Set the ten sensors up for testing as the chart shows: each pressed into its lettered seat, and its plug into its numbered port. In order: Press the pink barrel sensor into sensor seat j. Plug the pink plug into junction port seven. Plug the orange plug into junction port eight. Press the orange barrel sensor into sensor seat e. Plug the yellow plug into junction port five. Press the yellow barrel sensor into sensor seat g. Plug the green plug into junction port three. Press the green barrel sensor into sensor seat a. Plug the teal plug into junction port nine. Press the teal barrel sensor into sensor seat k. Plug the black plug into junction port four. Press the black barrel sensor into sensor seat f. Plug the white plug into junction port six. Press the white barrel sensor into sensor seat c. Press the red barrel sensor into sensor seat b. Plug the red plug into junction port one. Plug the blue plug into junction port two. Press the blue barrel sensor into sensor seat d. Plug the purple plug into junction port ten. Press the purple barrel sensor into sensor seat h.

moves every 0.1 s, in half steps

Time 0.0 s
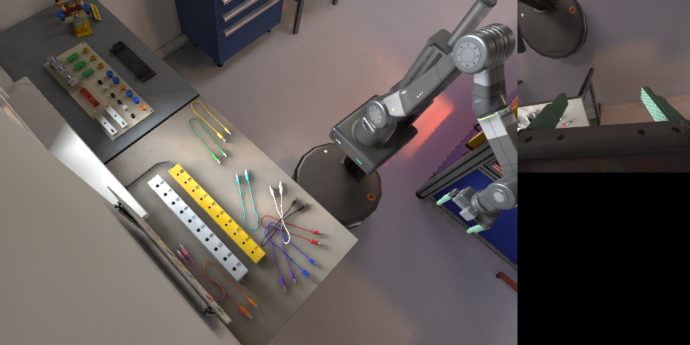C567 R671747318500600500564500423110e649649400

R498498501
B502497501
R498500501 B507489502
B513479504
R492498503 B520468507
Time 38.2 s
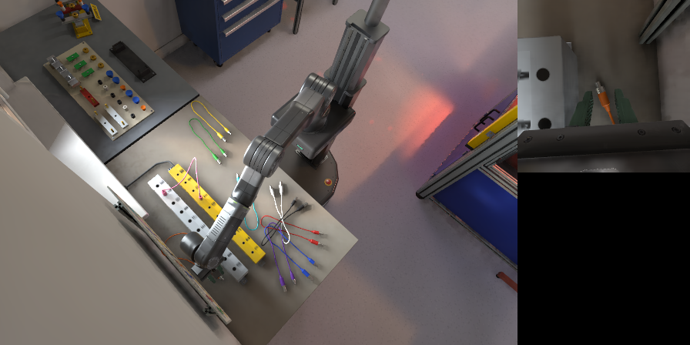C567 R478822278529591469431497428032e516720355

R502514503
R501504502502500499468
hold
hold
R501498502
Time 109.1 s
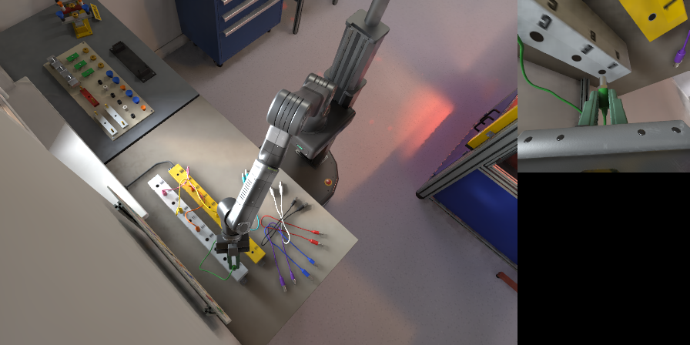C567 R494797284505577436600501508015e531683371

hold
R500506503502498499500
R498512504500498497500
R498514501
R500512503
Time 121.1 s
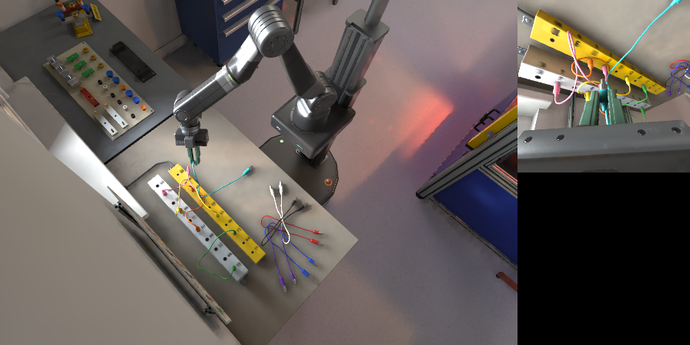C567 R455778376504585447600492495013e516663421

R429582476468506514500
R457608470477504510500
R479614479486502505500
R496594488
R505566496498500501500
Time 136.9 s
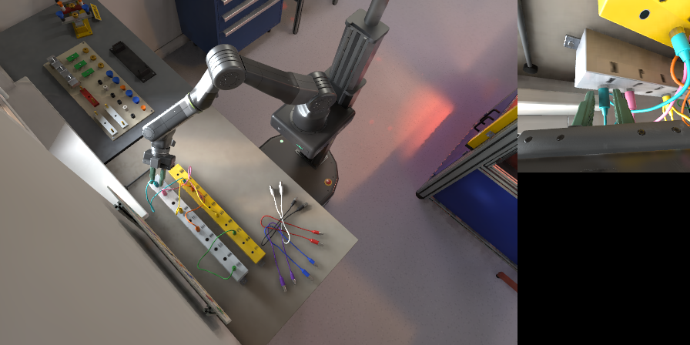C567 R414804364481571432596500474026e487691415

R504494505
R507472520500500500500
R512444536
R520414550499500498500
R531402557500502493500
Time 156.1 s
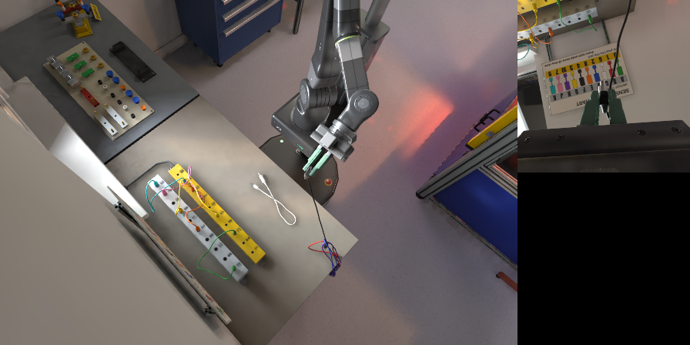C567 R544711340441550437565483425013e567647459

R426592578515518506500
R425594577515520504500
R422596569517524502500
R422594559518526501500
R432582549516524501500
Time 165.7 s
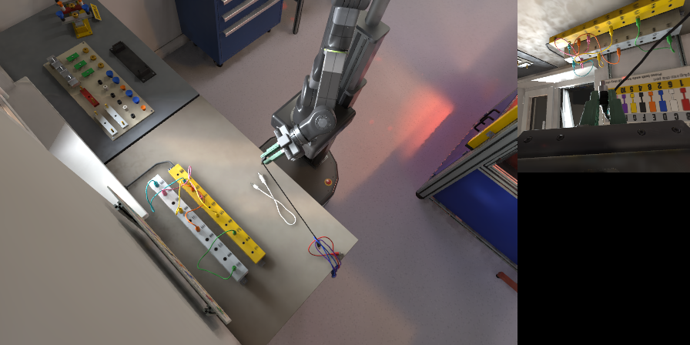C567 R517744364426559467541501409013e571645445

R510482490496496498500
R516474485499492498500
R524464479502486499500
R531458474502482499500
R539450465500480497500
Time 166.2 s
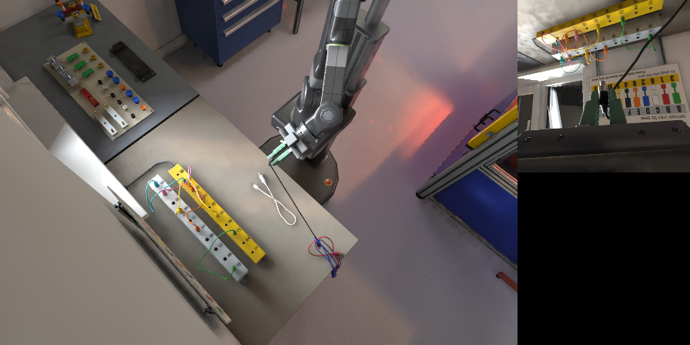C567 R522737359430559460550500413013e571646453

R547444459500476497500
R554436452503472498500
R560432444503468498500
R567432436502466496500
R572434433502466496500
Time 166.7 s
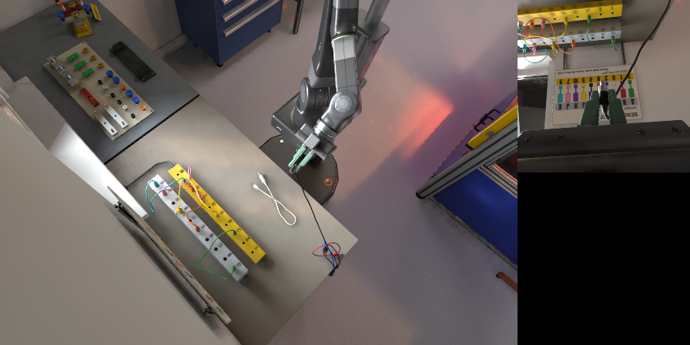C567 R540718344446563443573500431013e568647461

R575436430503464498500
R578440428503464498500
R579444425503464498500
R579450425503464498500
R580454424503462498500
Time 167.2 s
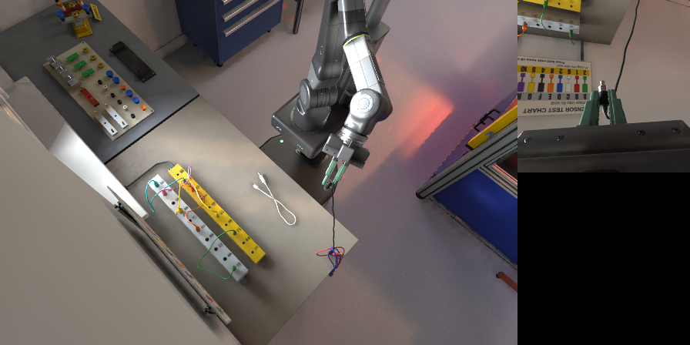C567 R559705327466565433589501455013e568646454

R582458423503462498500
R582464420503464498500
R582470420503464498500
R581474421503466498500
R576478425502468499500
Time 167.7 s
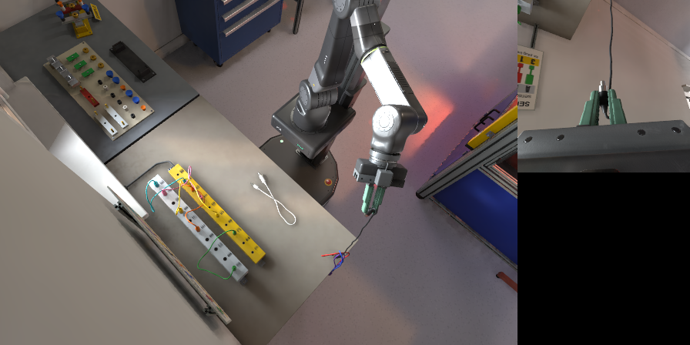C567 R583695304493569428599500490013e572646438

R566484432502470499500
R560490440502472499500
R550492450502478499500
R543494457502482499500
R535488466500484500500
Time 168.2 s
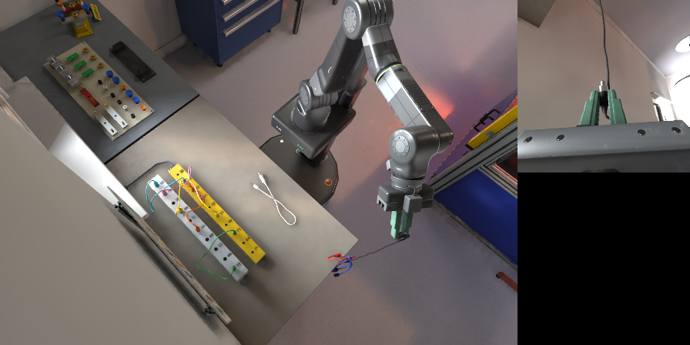C567 R598693289508571430599500511013e578648423

R526480475498488501500
R518464484496492498500
R510448490493496498500
R504428495490498497500
R500414497489498498500
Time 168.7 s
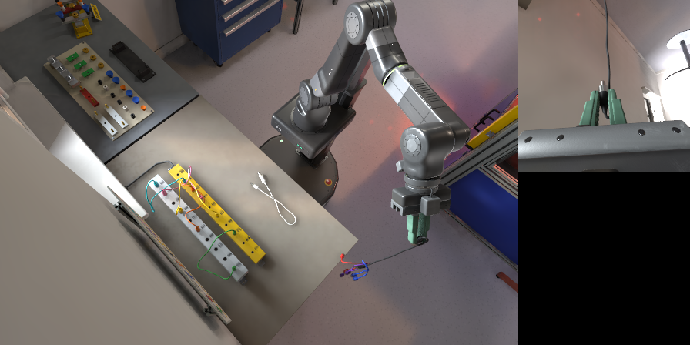C567 R602680285513567427599500517013e579648419

R499400498486500498500
R497392500485500496500
R500388500485500496500
R499390498486500498500
R499398498486500498500
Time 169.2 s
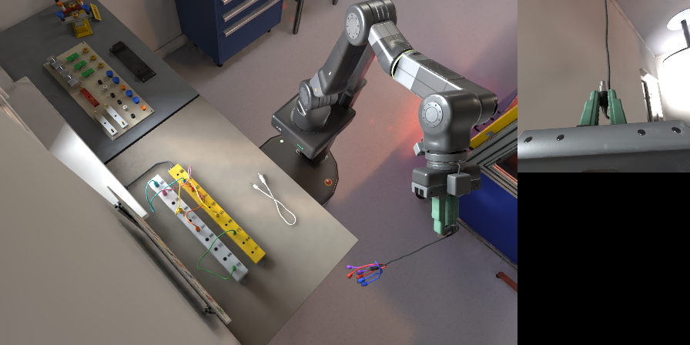C567 R602652284514557419599500517013e579649418

R499406498488500497500
R500420500489500498500
R498438501490500497500
R498458501493500498500
R498474501
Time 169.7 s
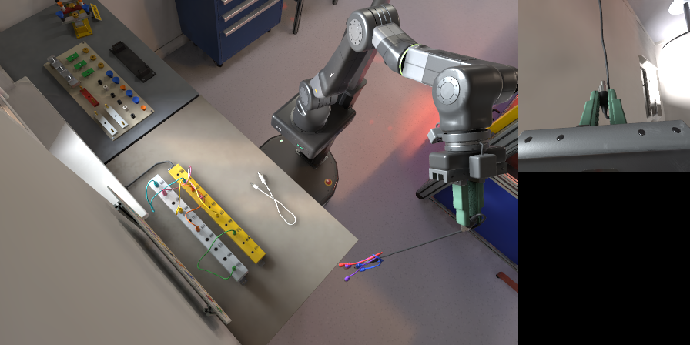C567 R602636283515551415599500517013e581650414

R498488501
hold
hold
hold
hold
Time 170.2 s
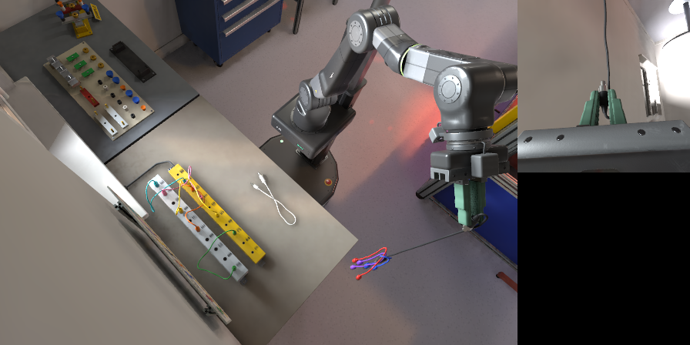C567 R602635283515550415599500517013e581650413

hold
R499498506
hold
hold
hold
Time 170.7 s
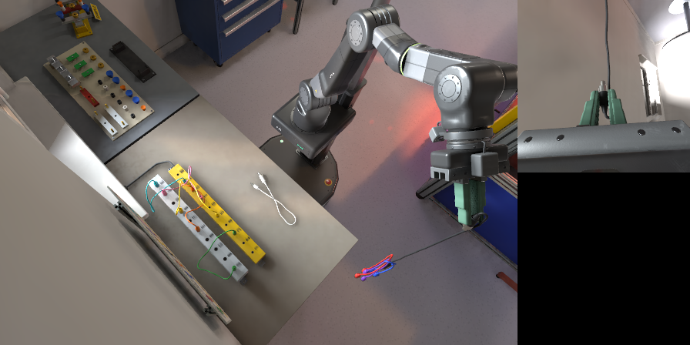C567 R602635284515550415599500517013e581650414

R496498505
R493498508500502500500
R488496514
R485498519503504500500
R477498525503504500500
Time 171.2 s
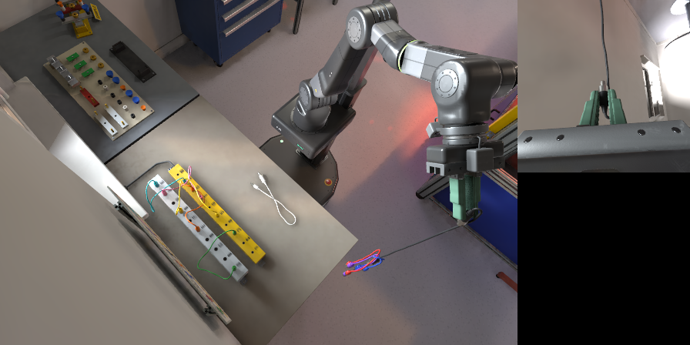C567 R599635286513552415599500515013e580649416

R472498529504506502500
R467498535506508501500
R463500541507508500500
R458500547508508501500
R452498552508510501500
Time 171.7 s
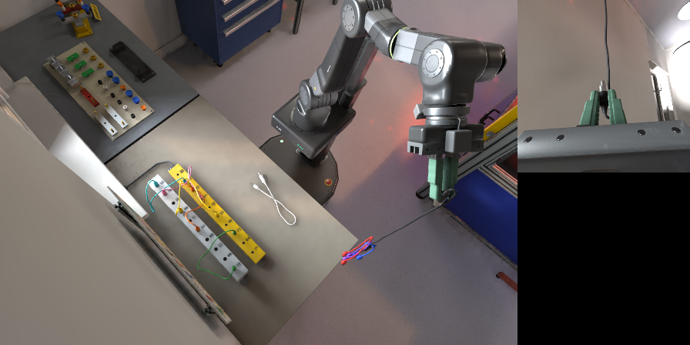C567 R590636296507557418600500508013e577647423

R446498558510512500500
R440500563513514500500
R435500570513514500500
R430500573513516500500
R425500582514516499500
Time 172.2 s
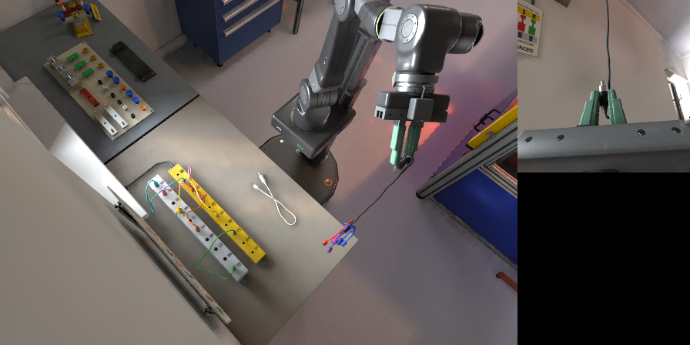C567 R573636314497565424600500495013e573646435

R421500585517518499500
R417500589514522499500
R417500589512524499500
R416500591509526498500
R417500589507530500500
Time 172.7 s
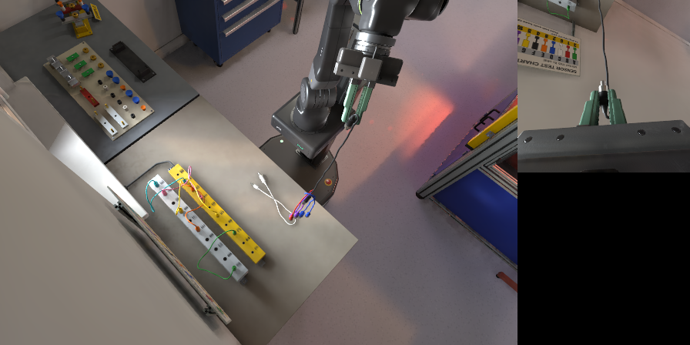C567 R552637337484573434597499475013e570646449

R417502586507532500500
R417502586506532498500
R417500586506530498500
R415500587506530498500
R417500586506532498500
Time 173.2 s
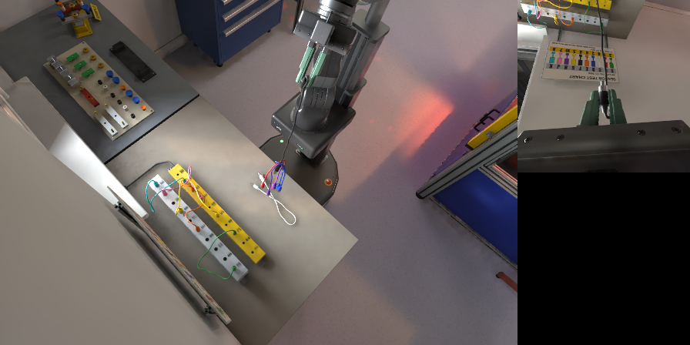C567 R530637360468577445586499449013e573647461

R416500584506532498500
R416500584506532498500
R416500584506532498500
R416500581503532500500
R413500581501530502500
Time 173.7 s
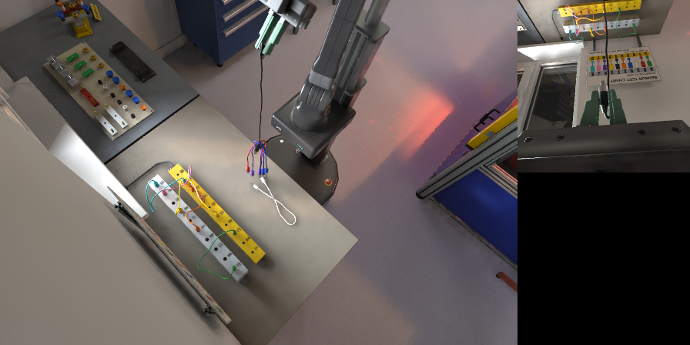C567 R508638382456580458569500427013e580647462

R413500581500530503500
R413502581498530504500
R413502581498530504500
R412500582498528504500
R412500579501528504500
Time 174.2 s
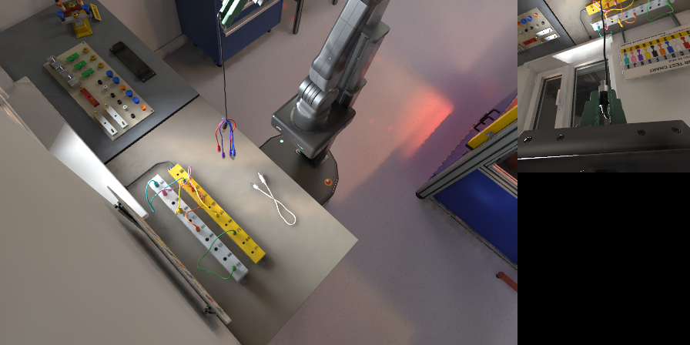C567 R485638404445578469548499412013e585647454

R415500577501528504500
R420500570499526506500
R425500567499524506500
R432500562500522503500
R435500557500522503500
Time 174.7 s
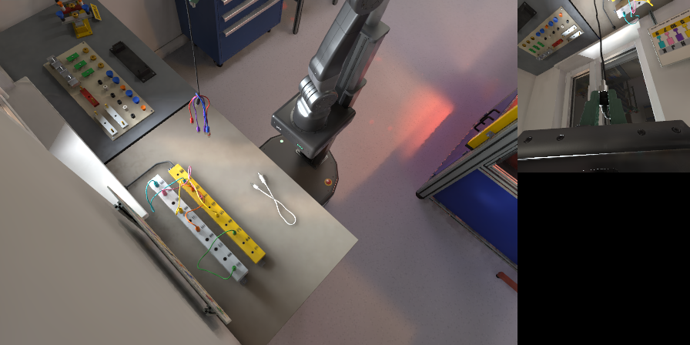C567 R468639420439577480530500405013e578646446

R442500552501520504500
R449500546501516504500
R456500541500514503500
R459498536500514503500
R466498531500512503500
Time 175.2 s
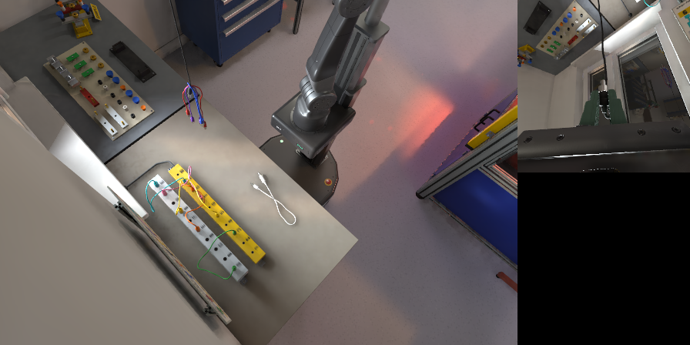C567 R453639433435575491514500401013e569645442

R474500525500510503500
R480500520501508502500
R485498516501506502500
R490498510
R495498506
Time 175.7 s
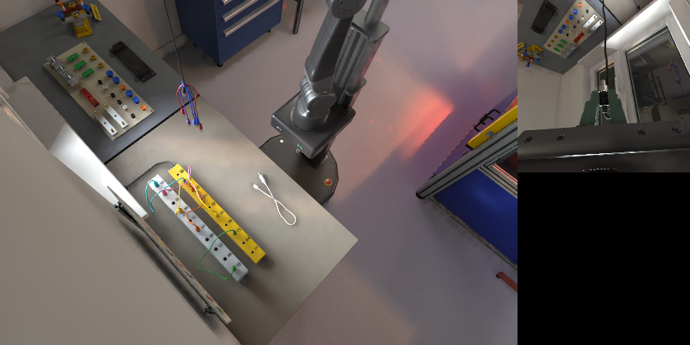C567 R448639438434575494509500400013e565646441

R500498503500502500500
hold
hold
R502498499
hold
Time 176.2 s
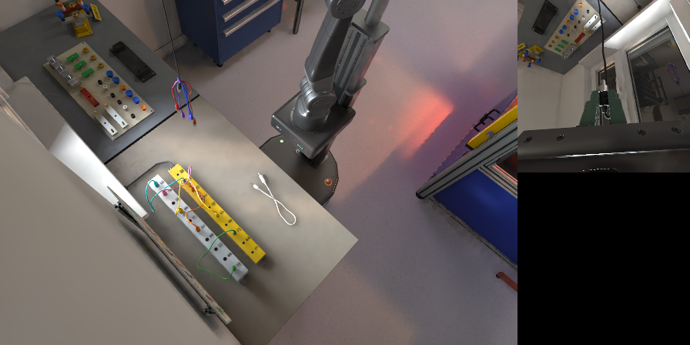C567 R448639438434575495508500400013e564646441

R503498498
R505498496
R505498496
hold
hold
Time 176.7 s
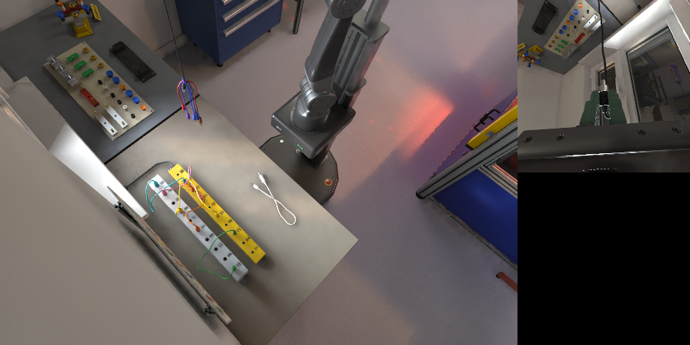C567 R448639438434575495508500400013e564646441

hold
R500504500
R495510504
R489522508500502503500
R485536514
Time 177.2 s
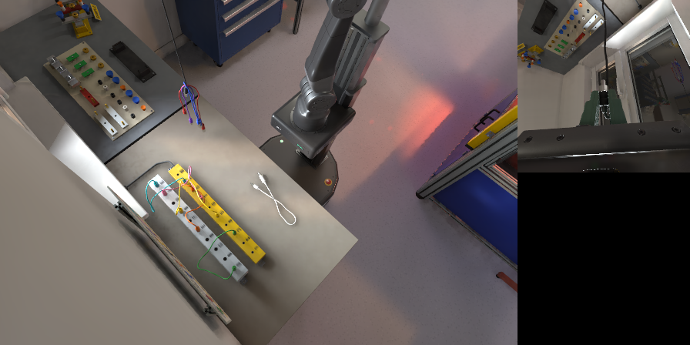C567 R446643439433574495507500400013e565646441

R486552515
R490566513500502500500
R505576496
R521580479
R534576462
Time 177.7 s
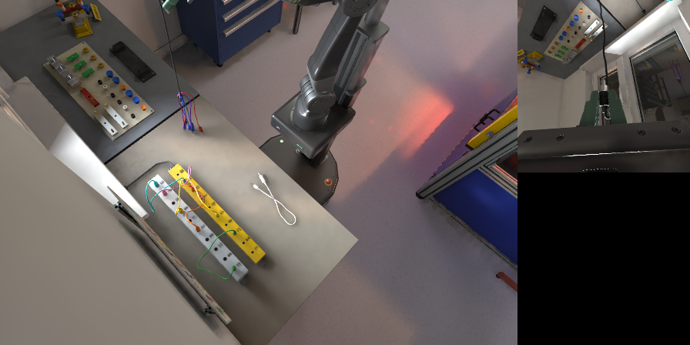C567 R447662438433574496506500400013e573645443

R538572451499500498500
R537572447
R536570445499500496500
R536568445499502496500
R539568445
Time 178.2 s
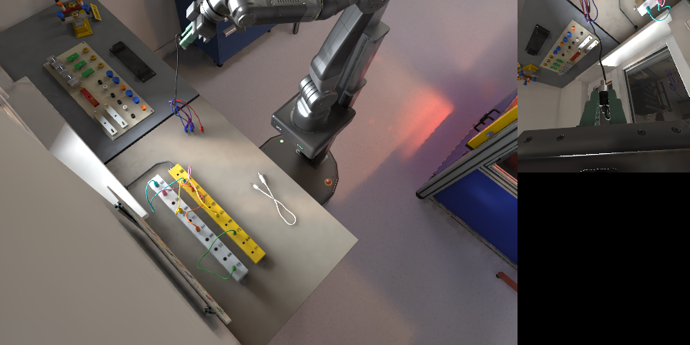C567 R456681424435576496505500400013e583646448

R542568446500500497500
R543566447
R544566449502498499500
R547566449
R547564449500496500500
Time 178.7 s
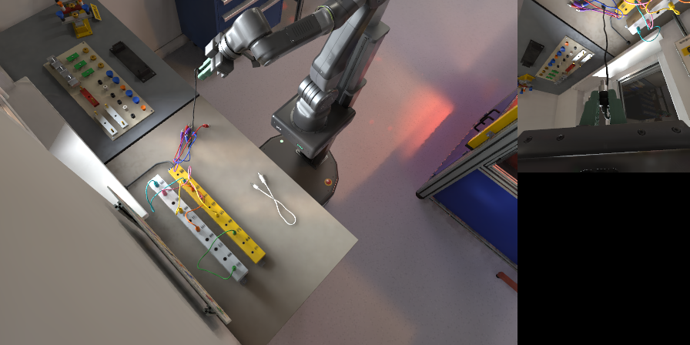C567 R467697412435576497506501400013e587647454

R548564451501496502500
R547566452501496504500
R544568452501496504500
R541568451501494504500
R537570449499494506500
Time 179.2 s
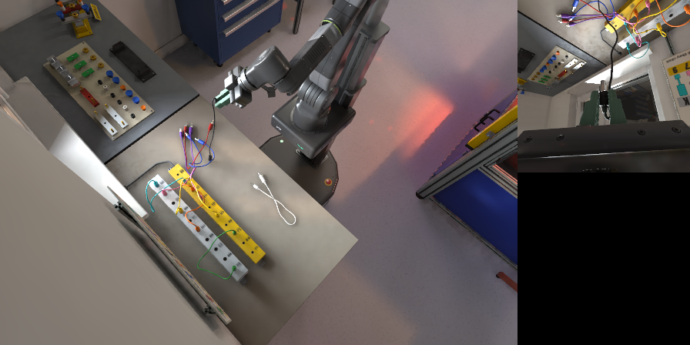C567 R480717398432573495510503400013e585648459

R533570445498494507500
R528570441499492508500
R521568439500492507500
R514568436499492506500
R510570434498492504500
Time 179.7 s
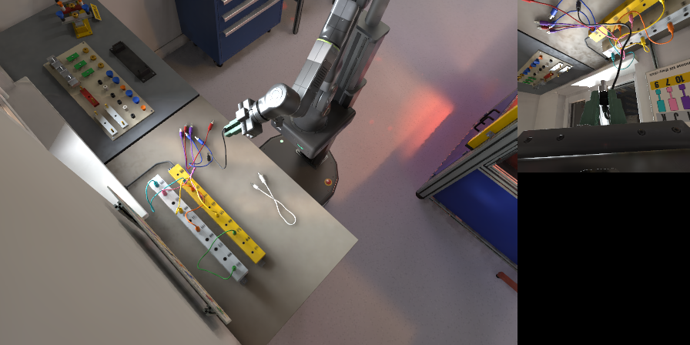C567 R486735382428569491515503401013e575646450

R508570434497492502500
R508570434497492500500
R508570434499492498500
R509570436499492496500
R508568434499492496500
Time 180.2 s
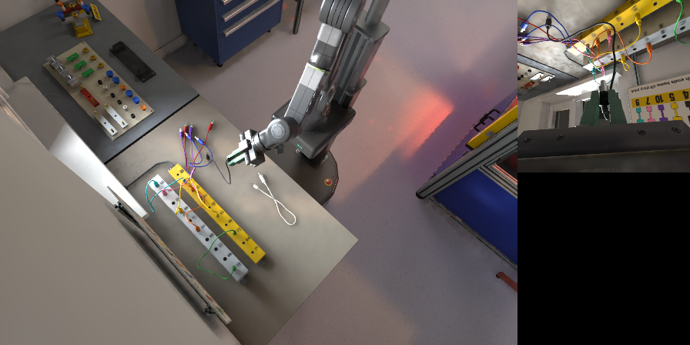C567 R489754364429569485522502402013e563647428

R505566434499494496500
R502566433499496496500
R497564430498496497500
R491560429499496498500
R487558430
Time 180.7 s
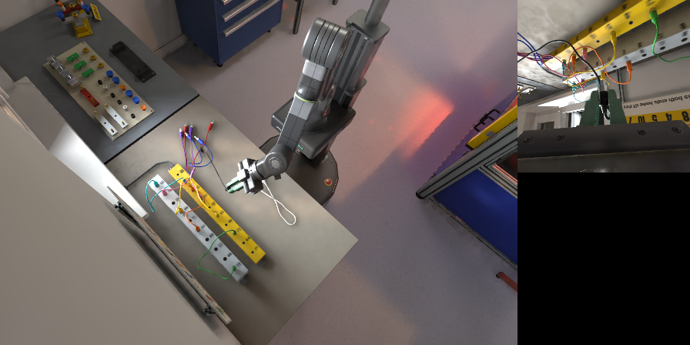C567 R488771345432571483525501403013e552654404

R484558432
R484564436
R485568441
R488574448498500501500
R491578459
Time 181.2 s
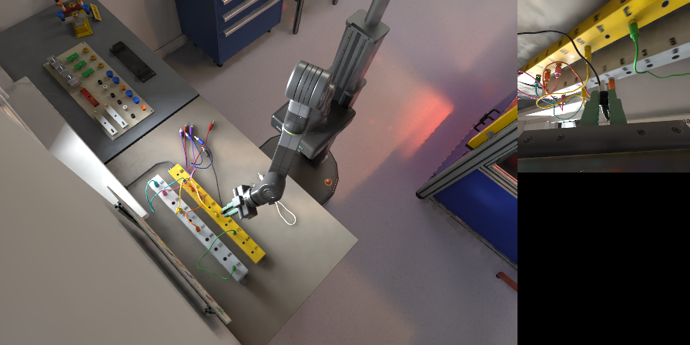C567 R484790329431571483525501403013e542668383

R495578474
R499574488
R502564499
R502550503
R502532503499498498500
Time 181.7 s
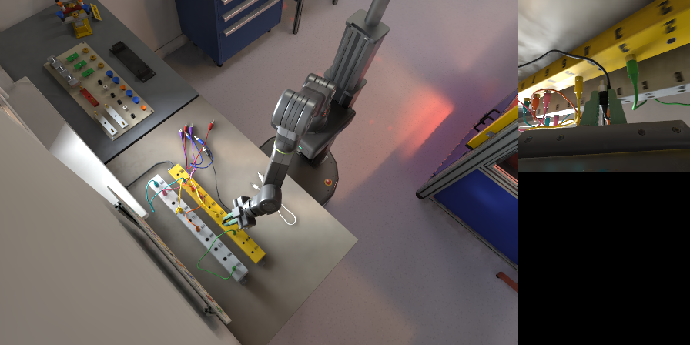C567 R484807326431570482525501403013e535681370

R502520503
hold
hold
hold
hold
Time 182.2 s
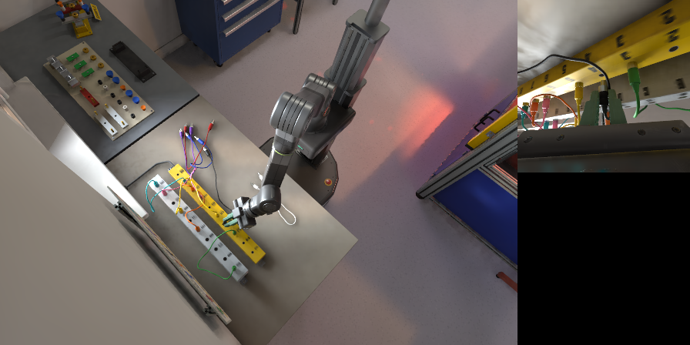C567 R484809327432571482526500403013e533683369

hold
R500498503
R499498506
hold
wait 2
R503504500498502504500
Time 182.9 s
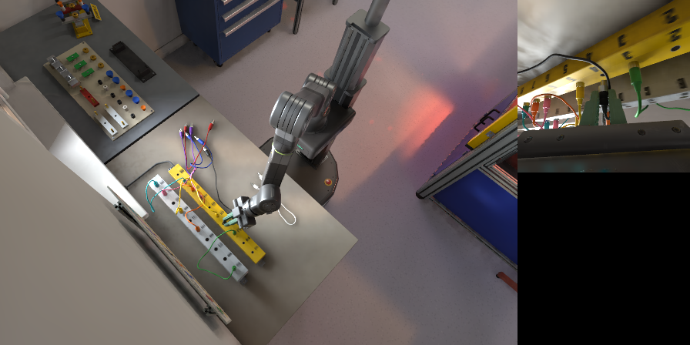C567 R484809327432571482526500403013e533683370

R504510499498502507500
R503512500499500506500
R501512502
R500512503
R501512502
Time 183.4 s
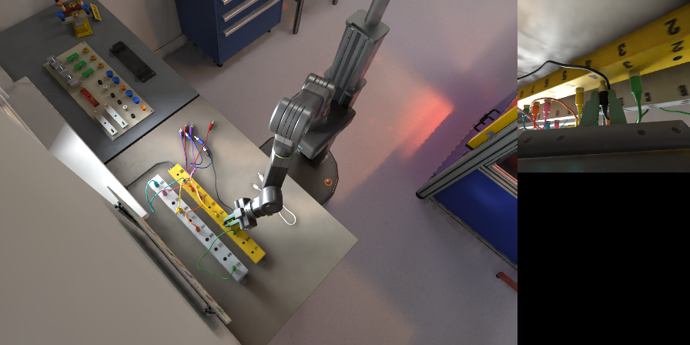C567 R484812327429568482525500403013e533686367

hold
hold
hold
R501510502
R501516502
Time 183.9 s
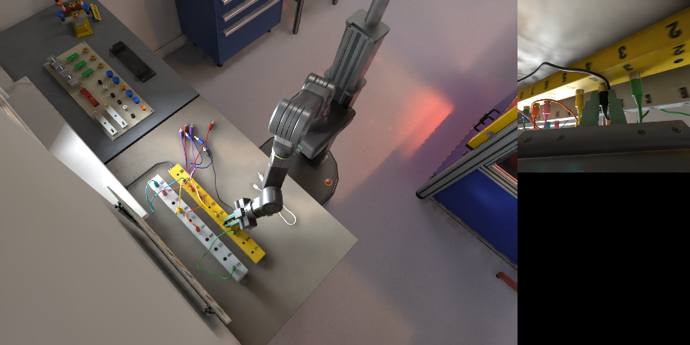C567 R484812327429568482525500403013e532687366

R500518500
R500518500
hold
hold
R500504500
